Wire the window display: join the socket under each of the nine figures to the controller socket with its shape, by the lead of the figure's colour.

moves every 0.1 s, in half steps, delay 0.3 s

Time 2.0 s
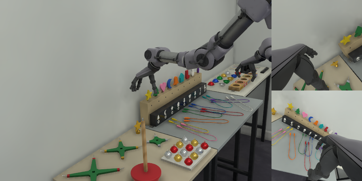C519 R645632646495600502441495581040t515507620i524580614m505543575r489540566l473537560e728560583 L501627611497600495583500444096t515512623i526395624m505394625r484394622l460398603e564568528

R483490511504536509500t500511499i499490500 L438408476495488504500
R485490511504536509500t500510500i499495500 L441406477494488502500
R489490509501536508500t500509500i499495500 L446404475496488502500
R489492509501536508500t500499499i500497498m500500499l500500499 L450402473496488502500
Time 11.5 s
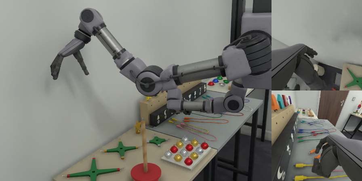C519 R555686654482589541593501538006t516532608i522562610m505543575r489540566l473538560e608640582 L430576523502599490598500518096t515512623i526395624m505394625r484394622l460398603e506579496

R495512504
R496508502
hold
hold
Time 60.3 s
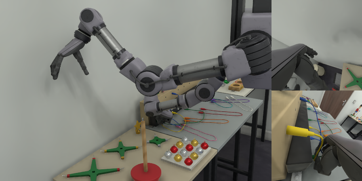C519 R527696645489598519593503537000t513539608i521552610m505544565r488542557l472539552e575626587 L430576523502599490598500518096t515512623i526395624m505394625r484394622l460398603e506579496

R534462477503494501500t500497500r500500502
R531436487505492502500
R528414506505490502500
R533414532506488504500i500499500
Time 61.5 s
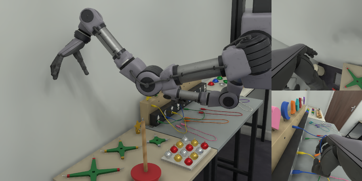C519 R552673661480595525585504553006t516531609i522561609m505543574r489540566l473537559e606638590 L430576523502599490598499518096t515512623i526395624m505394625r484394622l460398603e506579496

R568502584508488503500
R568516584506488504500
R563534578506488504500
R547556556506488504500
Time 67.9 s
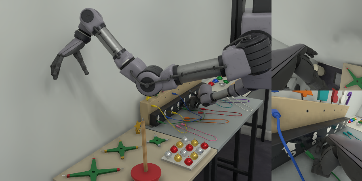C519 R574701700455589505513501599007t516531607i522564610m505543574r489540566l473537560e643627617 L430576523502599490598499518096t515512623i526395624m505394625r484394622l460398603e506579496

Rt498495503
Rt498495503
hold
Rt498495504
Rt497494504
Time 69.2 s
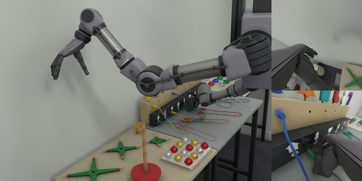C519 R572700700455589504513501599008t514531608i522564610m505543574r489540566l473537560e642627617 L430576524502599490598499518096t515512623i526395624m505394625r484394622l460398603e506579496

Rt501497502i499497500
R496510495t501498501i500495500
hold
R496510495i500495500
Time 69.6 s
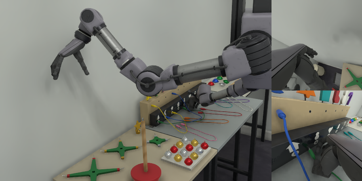C519 R572700700455589504513501599009t515530608i522564610m505543574r489540566l473537560e642627616 L430576524502599490598499518096t515512623i526395624m505394625r484394622l460398603e506579496

Rt500498502i499495500
Ri499495500
R497506497i499495500
Rt500501502i500498499l500500499
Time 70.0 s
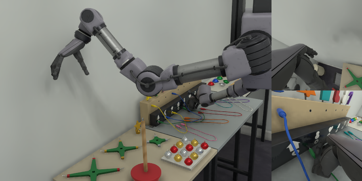C519 R572701699455589504513502599004t515531606i522558610m505543574r489540566l473537560e642628616 L430576523502599490598499518096t515512623i526395624m505394625r484394622l460398603e506579496

Rt501504501i500495497m500500498r500500498l500500498
Rt501507500i500493495m500500497r500500497l500500497
Rm500500497
Rt500504501i500496498m500500497r500500497l500500497
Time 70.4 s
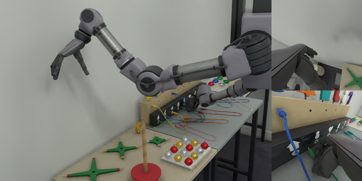C519 R572701699455589504513502599002t515532606i521554610m505543574r489540566l473537559e642628616 L430576523502599490598499518096t515512623i526395624m505394625r484394622l460398603e506579496

Rt500502501m500500497r500500497
Ri500499500m500500497l500500498
Rt499501501i500499500m500500497r500501498l500501499
Rt499501501i500498499r500501498l500501499
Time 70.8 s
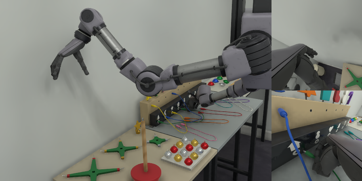C519 R572701699455589504513502599000t517537605i521549607m505543570r489540562l473537556e642628616 L430576523502599490598499518096t515512623i526395624m505394625r484394622l460398603e506579496

Rt499500502i500499500m500500499r500501499
Rt499496502i501507501m500500503r500499503l500500502
Rt499491503i501513502m500500506r500499506l500499505
Rt498490504i501514502m500500506
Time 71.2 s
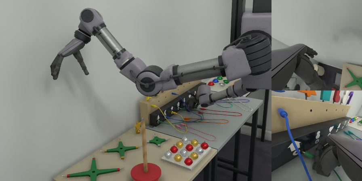C519 R571701699454589505513501599000t517538605i521549607m505543567r488541559l473538554e642628616 L430576523502599490598499518096t515512623i526395624m505394625r484394622l460398603e506579496

Rt498490504i501509501m500500505r500500504l500500503
Rt498490504
Rt498491504
Rt498491504
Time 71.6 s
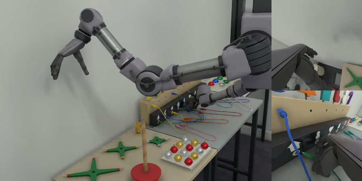C519 R571701699454589505513501599004t517534606i522562610m505543573r489540565l473537559e642628616 L430576524502599490598499518096t515512623i526395624m505394625r484394622l460398603e506579496

Rt497492504
Rt497492504
R502508495
hold
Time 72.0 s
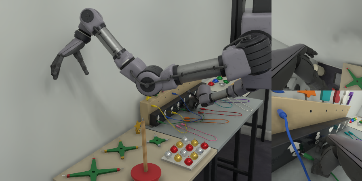C519 R571701699454589505513501599009t517530607i522564610m505543575r489540566l473538559e642628616 L430576524502599490598499518096t515512623i526395624m505394625r484394622l460398603e506579496

Rt497493503
Rt497493504
hold
hold
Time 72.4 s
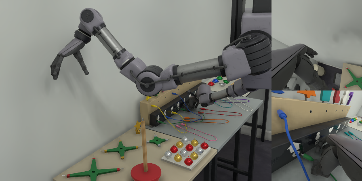C519 R571701700454589505513501599011t516528608i522564610m505543575r489540566l473538559e642628616 L430576524502599490598499518096t515512623i526395624m505394625r484394622l460398603e506579496

hold
Rt496493503
R498510490499512498500
R495510487499524498500t496494504
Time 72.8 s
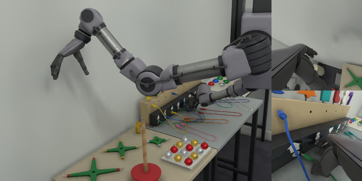C519 R571700700454589504513501599011t516528608i522564610m505543575r489540566l473538559e642628616 L430576524502599490598499518096t515512623i526395624m505394625r484394622l460398603e506579496

R491510484500532500500t496494503
R489510485500532500500t497495503
R489508485500532500500t498494503
R487508484500530500500t500494503
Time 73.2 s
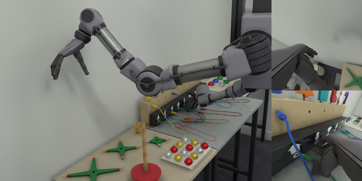C519 R571700699455589509522502597011t514528608i522564610m505543575r489540566l473538559e641629615 L430576524502599490598499518096t515512623i526395624m505394625r484394622l460398603e506579496

R490508487500520500500
R494508492t501494503
hold
Rt501494502
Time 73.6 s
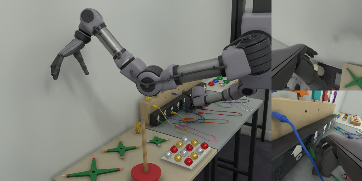C519 R569700697458589517541502591010t513529608i522564610m505543575r489540566l473538559e636631612 L430576523502599490598499518096t515512623i526395624m505394625r484394622l460398603e506579496

Rt501496501i500498500
R497508497t501501501i500495500
R498508496
R499508498t500502502i500495500
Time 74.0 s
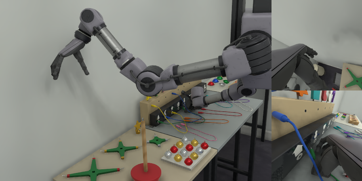C519 R569701697458589518542502591011t515528607i522564610m505543575r489540566l473538559e635632612 L430576523502599490598499518096t515512623i526395624m505394625r484394622l460398603e506579496

R500508500t500502502i500495500
Rt500498502i500499500
R500506500t500502501i500497498m500500498r500500499l500500499
Rt500505500i500494497m500500497r500500497l500500497
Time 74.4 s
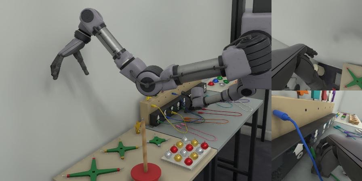C519 R569701697458589518542502591006t516530607i522559610m505543575r489540566l473538559e634632611 L430576523502599490598499518096t515512623i526395624m505394625r484394622l460398603e506579496

Rt500506500i500494497m500500497
Rt500506500i500495498m500500497r500500497
Rt500506500i500496498m500500497r500500497l500500498
Rm500500497l500500498
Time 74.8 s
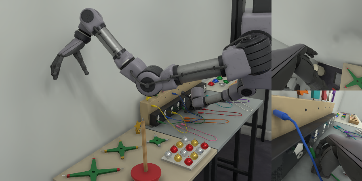C519 R569701696458589518542502591003t516531606i522555608m505543572r489540564l473538557e634632611 L430576523502599490598499518096t515512623i526395624m505394625r484394622l460398603e506579496

Ri500496499m500500497r500500497l500500498
R506504500m500500497r500500497l500501498
R512504497t500506500m500500497l500501498
R517504495t499506499i499496498m500500497r500501497l500501498
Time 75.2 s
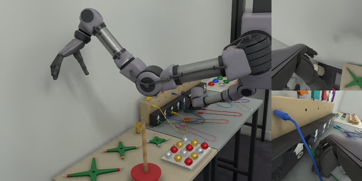C519 R569701696458589518542502591001t517533606i521553607m505543569r489540561l473538555e634632611 L430576523502599490598499518096t515512623i526395624m505394625r484394622l460398603e506579496

R520504492t499506499i500495498m500500497l500501498
R521502489m500501498
R520502490r500501499l500501499
Rt499505499i500493496m500501499r500502499
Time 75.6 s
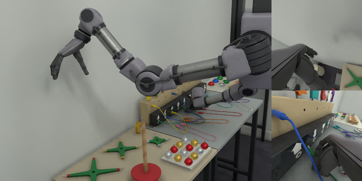C519 R570701696458589518542502591000t518535606i521553609m505543565r488541557l473539552e636632611 L430576523502599490598500518096t515512623i526395624m505394625r484394622l460398603e506579496

hold
hold
hold
R504502498
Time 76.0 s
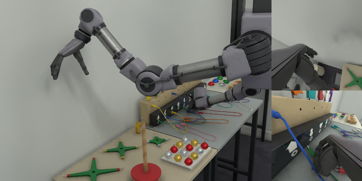C519 R573701695458589518542502591000t517536607i521553610m505544563r488542556l472540551e640631611 L430576523502599490598499518096t515512623i526395624m505394625r484394622l460398603e506579496

R504500498t499501500i500499498m500500503r500499503l500499502
R504500498t499495501i501507499m500500506r500497506l500499504
Rt498491502i501513500m500499511r500499506l501497506
R502498499t498490503i501513501m500499508r500499506l501498506
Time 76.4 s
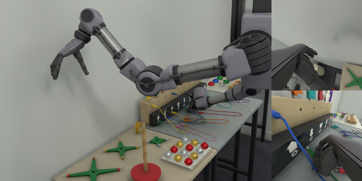C519 R573701695458589518542502591000t517536607i521552610m505545563r488543556l472540551e640631611 L430576523502599490598500518096t515512623i526395624m505394625r484394622l460398603e506579496

Rt499491501i501508501m500500505r500499505
Rt499493500i500502500r500499504
Rt499495500l500501501
hold
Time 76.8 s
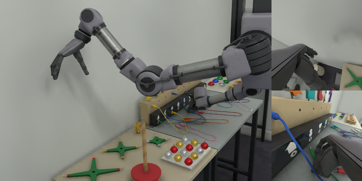C519 R574700695458589518543502590010t516529609i523565610m505543573r489541563l473537558e640631611 L430576523502599490598499518096t515512623i526395624m505394625r484394622l460398603e506579496

Rt499499501
hold
R500500500t500502500i500498500
R500496500t501500500i500499500
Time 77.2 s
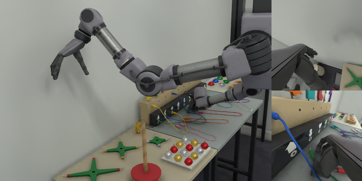C519 R574700694458589518543502590015t515525608i523566609m505544574r489540566l473538559e640631611 L430576523502599490598499518096t515512623i526395624m505394625r484394622l460398603e506579496

R500492500500508500500t501503499i500497499m500500499r500500499l500500499
R499490498500520500500t500501500i500499500m500499500r500500499l500499500
R499492498500530500500t500501500i500500501r500500501
R498498496500536500500t500502500i500498500r500500499l500500499
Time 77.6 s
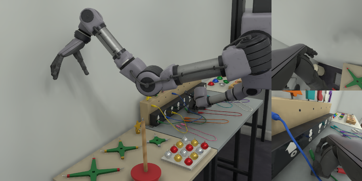C519 R574700694458589518543502590014t516526608i522565609m505544574r489540566l473538559e641631611 L430576523502599490598499518096t515512623i526395624m505394625r484394622l460398603e506579496

R499500498500540500500t500501500i500499500r500500501l500501500
R499500498500540500500
R499500498500536500500t499501500i500501500m500501500l500500501
R501500497499528498500
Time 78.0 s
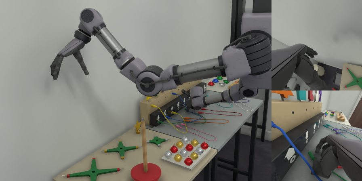C519 R574699694463589527562502579010t516528608i522563610m505543574r489540566l473537559e636632610 L430576523502599490598500518096t515512623i526395624m505394625r484394622l460398603e506579496

R501500497499518498500t500501500
hold
hold
R497500499500512500500t500501500i500498500
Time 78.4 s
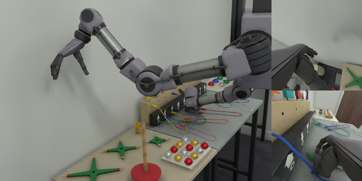C519 R574698694471589534578502562010t515529608i522563609m505544574r489540566l473538560e627634609 L430576523502599490598500518096t515512623i526395624m505394625r484394622l460398603e506579496

R495500498500524500500t500502500r500500499
R490500498500532500500t501504499i500496498m500500498r500500498l500500498
R493500499500536500500t500499500i500500501m500499500r500500499l500500499
R493500499500538500500t500501500i500498500
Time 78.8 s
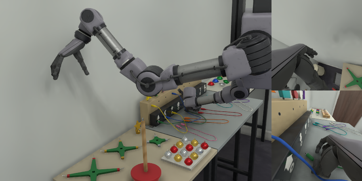C519 R574698694473589536583502556009t515529608i522562609m505544574r489540566l473538560e625634608 L430576523502599490598499518096t515512623i526395624m505394625r484394622l460398603e506579496

R490500498500538500500i500501501m500500501r500500501l500500501
R490506498500536500500t500501501
R493510499500530500500
R497512499499520498500
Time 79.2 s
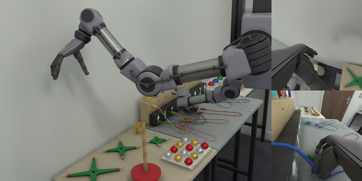C519 R573699694483589542594502534006t516531608i522560609m505543574r489540565l473538559e614633609 L430576523502599490598500518096t515512623i526395624m505394625r484394622l460398603e506579496

R500510500499512498500
R500508500
hold
R500504500
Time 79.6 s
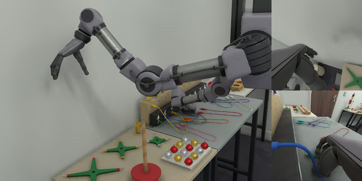C519 R572700693491589544599502516006t516531609i522561610m505544574r489540566l473538559e602630611 L430576523502599490598500518096t515512623i526395624m505394625r484394622l460398603e506579496

hold
Rt499499500
Rt499498501
Rt499500501i500498500
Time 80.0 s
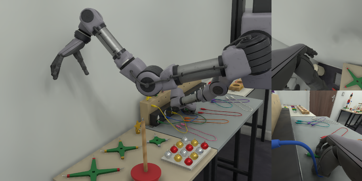C519 R572701694492589545599502514005t516532608i522561610m505544574r489540566l473538559e600629611 L430576523502599490598499518096t515512623i526395624m505394625r484394622l460398603e506579496

R502504499t500504501i500495500
R501506502
R503508501i500495500
Rt499502501i499495500
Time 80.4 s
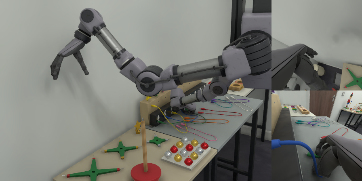C519 R572701694492589545599502514005t516532608i522560610m505544574r489540566l473538559e599629611 L430576523502599490598499518096t515512623i526395624m505394625r484394622l460398603e506579496

Rt500499500i500498499
Rt500502499i500495497m500500498r500500498l500500499
Rt500506498i499494496m500500497r500500497l500500497
R504508498m500500497
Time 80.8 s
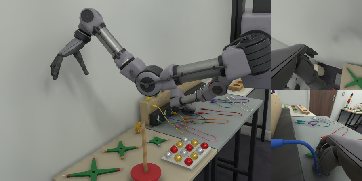C519 R571701694491589545599502514000t516536608i522555610m505544574r489540566l473538559e599628612 L430576523502599490598500518096t515512623i526395624m505394625r484394622l460398603e506579496

Rm500500497r500500497
Rm500500497r500500497l500500498
R506506498t501506499i500494497m500500497l500500498
R507498497t501509497i499491495m500500497r500500497l500500498
